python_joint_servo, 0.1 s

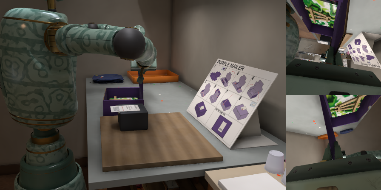R joints 102 72 -107 130 -79 22 -33, 440 -136 1030, 34 81 -47, -92 39 0, 9. L joints 103 29 -96 77 -61 81 -99, 512 24 1058, -29 -70 -66, 92 -39 1, 3. Torso joints 309. Base. Camera -115 -1203 1237, 45 85 -26, 89 -46 1
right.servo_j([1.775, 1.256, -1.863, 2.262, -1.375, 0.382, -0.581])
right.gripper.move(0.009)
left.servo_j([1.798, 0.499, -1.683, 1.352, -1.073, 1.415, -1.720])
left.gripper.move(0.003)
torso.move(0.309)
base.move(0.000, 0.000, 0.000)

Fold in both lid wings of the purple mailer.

right.servo_j([1.782, 1.257, -1.872, 2.264, -1.401, 0.373, -0.546])
right.gripper.move(0.000)
left.servo_j([1.811, 0.518, -1.676, 1.343, -1.075, 1.434, -1.739])
left.gripper.move(0.018)
base.move(0.000, 0.000, -0.001)
